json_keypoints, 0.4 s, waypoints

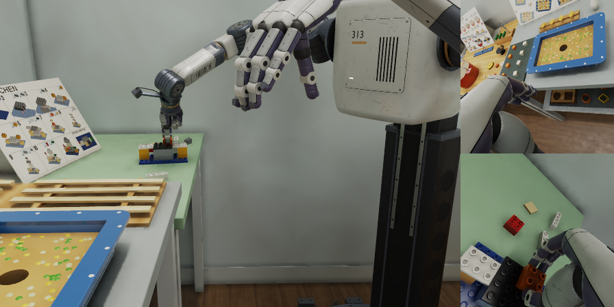R 329 -653 831, 0 -1 -100, -44 -90 1, 26, tips 15 25 124, 24 66 125, 6 66 125, -10 43 56, -22 42 50. L 591 201 1085, 0 0 -100, -100 0 0, 96, tips 15 12 123, 21 -106 124, 4 -106 125, -13 -107 122, -28 -104 102. Base. Camera 941 592 1150, -55 -79 -26, -82 58 -1
{"right": {"points": [329.3, -652.2, 950.6, 338.9, -632.6, 830.4, 318.9, -673.5, 830.8], "thumb": [15.2, 25.3, 123.9], "index": [23.6, 66.0, 124.8], "middle": [6.1, 65.5, 124.6], "ring": [-9.9, 42.8, 55.7], "little": [-21.8, 41.7, 50.4]}, "left": {"points": [590.8, 201.8, 1205.2, 532.9, 201.4, 1085.2, 648.9, 201.3, 1085.2], "thumb": [15.0, 12.0, 123.1], "index": [21.1, -105.6, 124.2], "middle": [4.0, -106.2, 125.3], "ring": [-12.6, -106.9, 121.5], "little": [-28.1, -104.4, 102.2]}, "base": [0.0, 0.0, 0.000]}

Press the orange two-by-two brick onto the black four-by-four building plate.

{"right": {"points": [330.3, -653.1, 946.6, 341.1, -627.9, 826.5, 316.7, -678.2, 826.8], "thumb": [15.2, 18.8, 124.2], "index": [23.6, 73.5, 124.9], "middle": [6.2, 72.5, 124.8], "ring": [-10.1, 43.2, 56.3], "little": [-21.2, 40.9, 51.0]}, "left": {"points": [592.7, 199.2, 1205.9, 534.6, 199.1, 1086.0, 650.6, 199.1, 1085.9]}}
